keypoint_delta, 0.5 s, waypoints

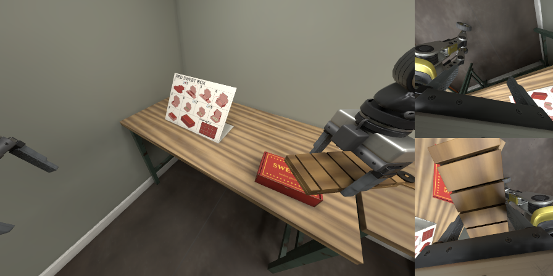R 271 255 180, -5 100 -1, 10 0 -100, 90. L -342 254 127, 26 97 4, -18 0 98, 110. Base. Head -6 42. Camera 536, 0 67 74, 100 0 0

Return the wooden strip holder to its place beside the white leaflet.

R502500500500500490497500510 L502500502498500503500500494 B504500527 E500500
